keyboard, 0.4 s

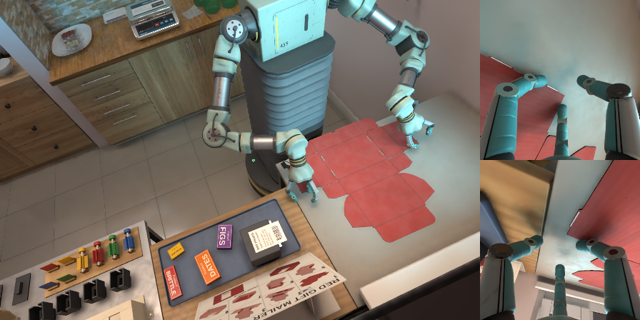R 101 998 489, 14 88 -46, 98 -6 20, 58, tips 0 -39 146, 26 22 145, -33 19 147. L 586 1001 724, 54 84 -4, 84 -54 -3, 58, tips 0 39 147, 31 -14 146, -35 -15 146. Base. Camera 1802, -13 82 56, 99 16 0

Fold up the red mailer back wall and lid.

R> a11 r1 w12 z16 index 4 1 0 L> a12 w12 z20 index 2 -6 0 middle 0 -3 0
